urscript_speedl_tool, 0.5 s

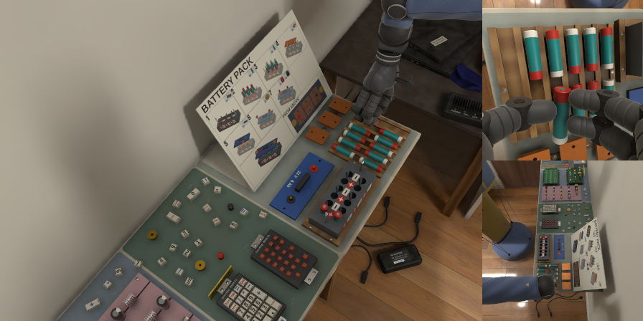R 271 1024 787, -12 95 -30, -69 -30 -66, 11, tips 0 -18 158, 15 15 160, -15 15 160. Base. Camera 1092, -8 83 55, 100 9 0

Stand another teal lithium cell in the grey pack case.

speedl(in_tool([0.072, 0.091, -0.008, -0.72, 0.54, 0.84]), a=5)
rq_move(255)
set_thumb([0.000, 0.000, 0.000])
set_index([0.000, 0.000, 0.000])
set_middle([0.000, 0.000, 0.000])
set_base([0.000, 0.000, 0.000])
